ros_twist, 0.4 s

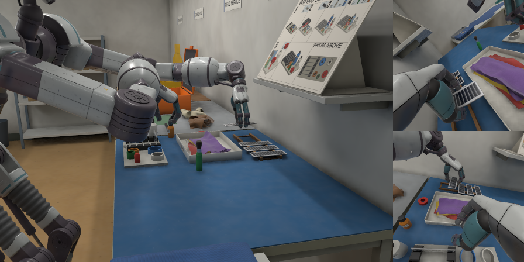R 482 318 142, -14 29 -95, 99 7 -13, 28, tips 22 34 153, 30 82 155, 6 82 154. L 784 465 95, 7 -9 -99, -28 95 -11, 48, tips 21 -23 153, 30 -92 155, 6 -92 155. Base. Camera 847 -1097 455, -16 96 -25, 99 16 -2

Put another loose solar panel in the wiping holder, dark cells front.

right_twist: {linear: {x: 0.063, y: -0.011, z: 0.048}, angular: {x: 0.21, y: 0.33, z: -0.41}}
right_gripper: {position: 0.028}
right_thumb: {thumb_x: 0.000, thumb_y: 0.000, thumb_z: 0.000}
right_index: {index_x: 0.000, index_y: 0.000, index_z: 0.000}
right_middle: {middle_x: 0.000, middle_y: 0.000, middle_z: 0.000}
left_twist: {linear: {x: -0.040, y: -0.041, z: 0.053}, angular: {x: -0.12, y: -0.08, z: 0.01}}
left_gripper: {position: 0.034}
left_thumb: {thumb_x: 0.000, thumb_y: 0.000, thumb_z: 0.000}
left_index: {index_x: 0.000, index_y: 0.000, index_z: 0.000}
left_middle: {middle_x: 0.000, middle_y: 0.000, middle_z: 0.000}
cmd_vel: {linear: {x: 0.000, y: 0.000}, angular: {z: 0.000}}
